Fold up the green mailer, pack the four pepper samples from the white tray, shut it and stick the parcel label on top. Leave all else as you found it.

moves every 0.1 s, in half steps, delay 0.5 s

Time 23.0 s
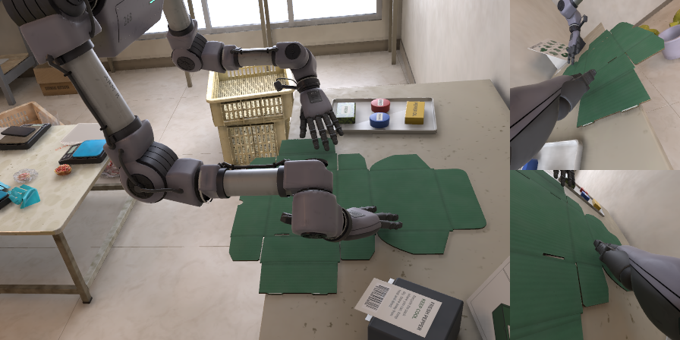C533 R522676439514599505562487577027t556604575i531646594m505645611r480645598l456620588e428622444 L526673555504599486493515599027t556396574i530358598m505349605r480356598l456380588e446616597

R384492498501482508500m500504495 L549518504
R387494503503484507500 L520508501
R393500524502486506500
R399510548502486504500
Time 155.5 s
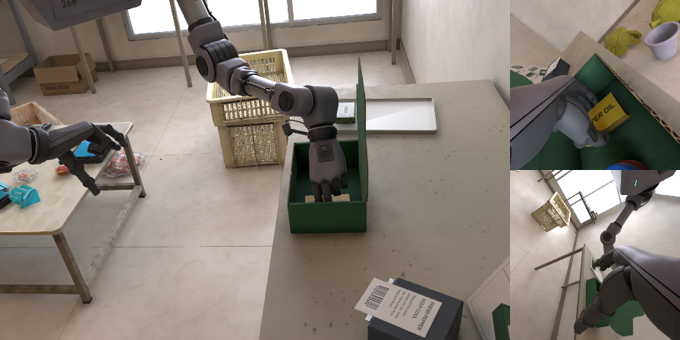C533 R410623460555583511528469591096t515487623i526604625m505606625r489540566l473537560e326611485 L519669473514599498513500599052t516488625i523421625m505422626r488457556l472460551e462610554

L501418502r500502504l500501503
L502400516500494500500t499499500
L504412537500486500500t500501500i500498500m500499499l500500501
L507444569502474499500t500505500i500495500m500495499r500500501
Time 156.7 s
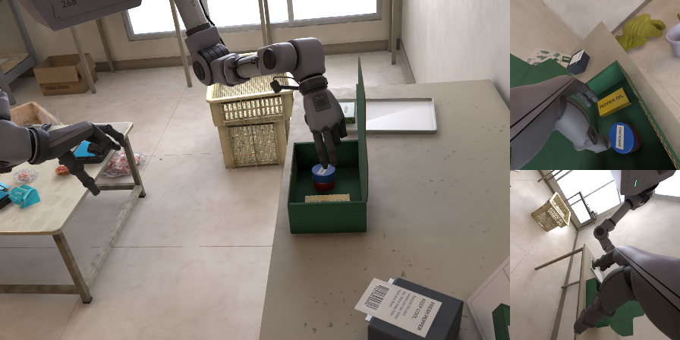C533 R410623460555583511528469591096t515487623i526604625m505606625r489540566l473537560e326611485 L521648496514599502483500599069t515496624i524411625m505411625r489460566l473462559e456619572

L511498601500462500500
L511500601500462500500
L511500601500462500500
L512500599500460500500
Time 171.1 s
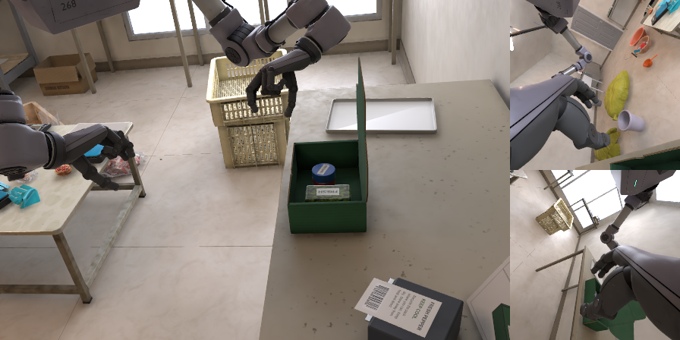C533 R421622453553583517518469593061t515509624i524584625m505585625r489540566l473538560e337611467 L496622502478583449595530509061t515491625i524415625m505415625r489460567l473462560e477611580

B544469585
B542470582
B542470581
B539472575
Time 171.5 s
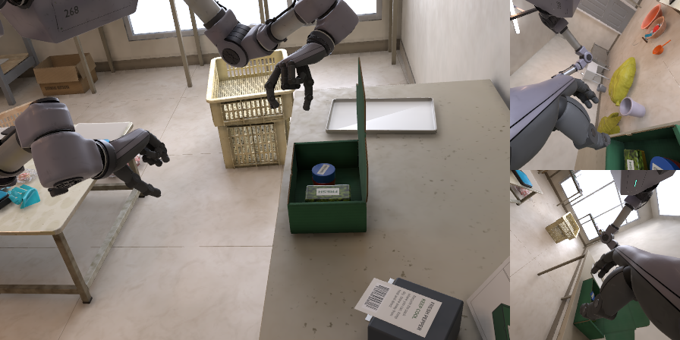C533 R444622444549583527499469595061t515509624i524584625m505585625r489540566l473538560e360611440 L508622507489583445591530528061t515491625i524415625m505415625r489460567l473462560e473611580

B536474571
B532477563
B528479555
B523482546
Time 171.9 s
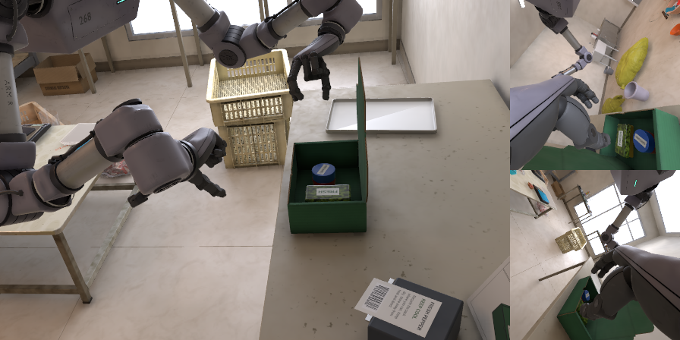C533 R477622440539583539474469592061t515509624i524584625m505585625r489540566l473538560e393611416 L522622518504583444581530551061t515491625i524415625m505415625r489460567l473462560e469611579

B517487534
B511492523
B505496512
hold
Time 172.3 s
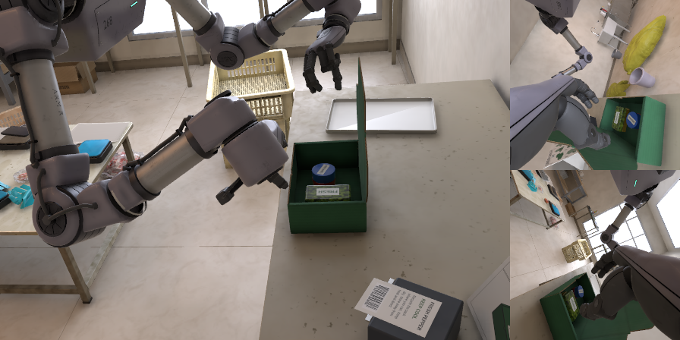C533 R500622443531583546457469585061t515509624i524584625m505585625r489540566l473538560e422611403 L529622527514583446570530565061t515491625i524415625m505415625r489460567l473462560e467611578

hold
hold
hold
hold
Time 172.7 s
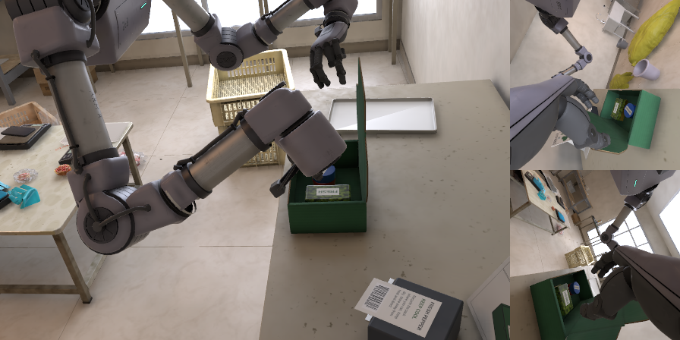C533 R509622445528583548451469582061t515509624i524584625m505585625r489540566l473538560e434611399 L532622531518583447565530570061t515491625i524415625m505415625r489460567l473462560e466611577

hold
R532502493500504500500 L520502492500496500500
R564502487501508502500 L541502483501492502500
R584500483501512502500 L554502478499490503500
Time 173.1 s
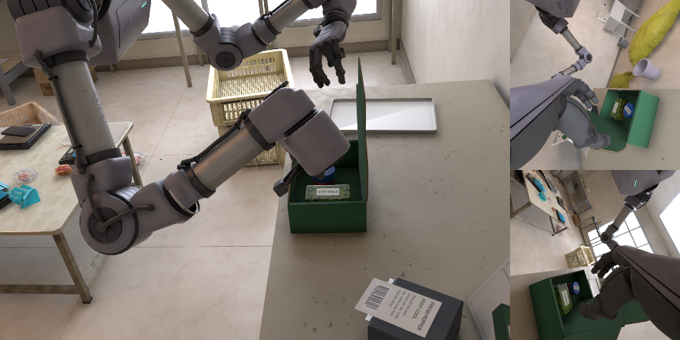C533 R508622445528583548451469582061t515509624i524584625m505585625r489540566l473538560e433611399 L532622531518583447565530570061t515491625i524415625m505415625r489460567l473462560e465611577

R582500484498512501500 L550502475499490503500
R576504490498512501500 L535506468501490502500
R572504501500512500500 L522506459501490502500
R551506529500514500500 L510504451500490500500
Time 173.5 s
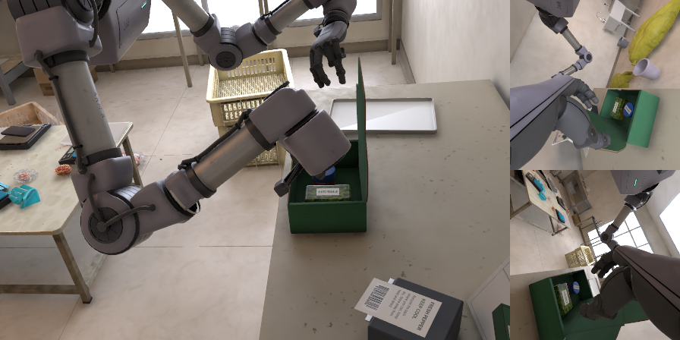C533 R512623444529583548453469582061t515509624i524584625m505585625r489540566l473538560e438611402 L534623530519583448564530571061t515491625i524415625m505415625r489460567l473462560e468611574

R529506555498518501500 L498504449500488500500
R505506550500528504500 L491502467502478504500
R493500525503536507500 L488502487499466509500
R488496507505540513500 L489498494497460514500
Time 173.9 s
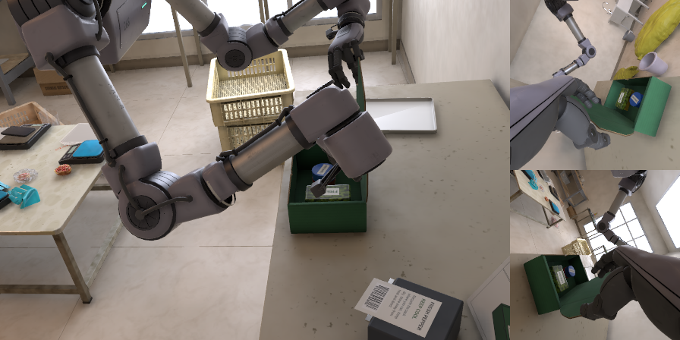C533 R529623441531583546460468586061t515509624i524584625m505585625r489540566l473538560e451610408 L543623524520583449558532575061t515491625i524415625m505415625r489460567l473462560e473610566

R488496507509538516500 L487496495496462517500
R489496509511538517500 L487494495493462520500
R489496509512536519500m500500501 L487496495492462523500
R487496510515536520500t502502501 L486496493489464522500t501498500m500499500
